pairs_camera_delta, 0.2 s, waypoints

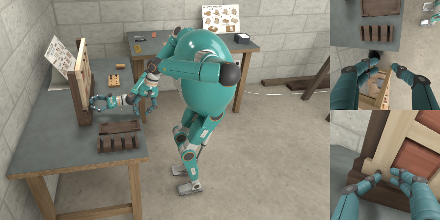R -434 -34 1522, -98 13 -12, -17 -87 47, 18, tips 0 -17 144, 12 19 146, -12 18 147. L -105 8 1183, -28 82 50, 94 15 29, 27, tips 0 23 146, 12 -22 147, -12 -22 147. Base. Camera 1703, 1 -82 -57

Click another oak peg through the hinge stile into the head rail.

R: position x=-8 y=-2 z=+0 rotation rx=-0.1 ry=+0.3 rz=+0.5 grip=+7 thumb thumb_x=+0 thumb_y=-8 thumb_z=+4 index index_x=+0 index_y=+0 index_z=+0 middle middle_x=+0 middle_y=+0 middle_z=+0 | L: position x=-2 y=+1 z=+0 rotation rx=+0.0 ry=+0.1 rz=-0.1 grip=+1 thumb thumb_x=+0 thumb_y=+1 thumb_z=+0 index index_x=+0 index_y=+0 index_z=+0 middle middle_x=+0 middle_y=+0 middle_z=+0 | base forward=+0 left=+0 turn_left=+0.0
